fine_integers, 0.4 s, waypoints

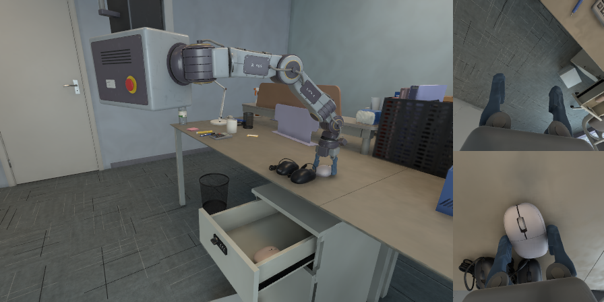R 419 -499 734, 0 1 -100, -16 -99 -1, 57. L 388 355 925, 0 0 -100, 0 -100 0, 72. Base. Camera -463 -677 1073, 77 56 -31, 59 -81 0
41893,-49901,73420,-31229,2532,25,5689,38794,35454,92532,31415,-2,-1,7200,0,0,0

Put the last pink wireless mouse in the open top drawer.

41888,-49908,73430,-31253,2400,1,4638,38794,35456,92534,31416,-1,0,7200,-16,1,-2
